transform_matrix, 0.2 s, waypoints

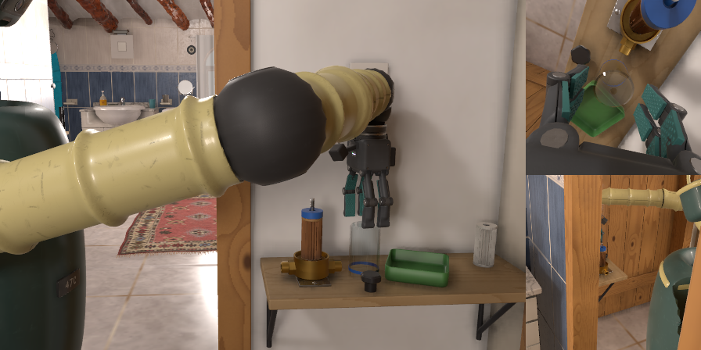R 663 269 943, 0 0 -100, -43 90 0, 74. Camera 665 -703 1194, -20 96 -18, 98 20 0
matrix: -0.904 -0.427 0.001 0.663 -0.427 0.904 -0.001 0.269 0.000 -0.002 -1.000 0.943; gripper: 0.074

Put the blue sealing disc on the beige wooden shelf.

matrix: -0.905 -0.426 0.001 0.644 -0.426 0.905 -0.002 0.264 0.000 -0.002 -1.000 0.982
